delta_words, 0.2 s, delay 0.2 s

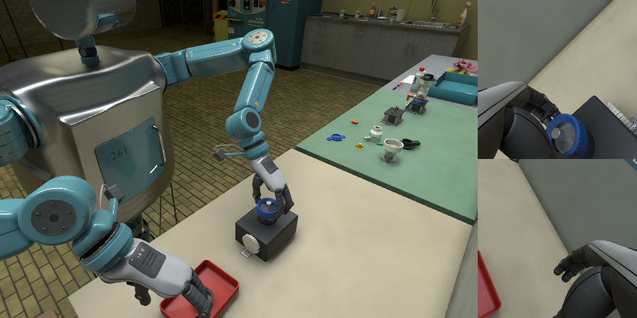R -101 420 226, 0 100 0, 97 0 -23, 76, tips 15 1 125, 22 92 126, 4 92 125. L 78 496 523, 0 100 0, -73 0 68, 50, tips 16 -14 125, 21 -80 126, 4 -78 125. Base. Camera 1450, 0 55 83, 100 0 0

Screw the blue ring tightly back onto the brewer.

R left 1 up 1 open 1t500500500i500500500m500500500 L right 24 up 1 away 4 ccw 3 close 15t500493500i499505500m501502500 B500500500
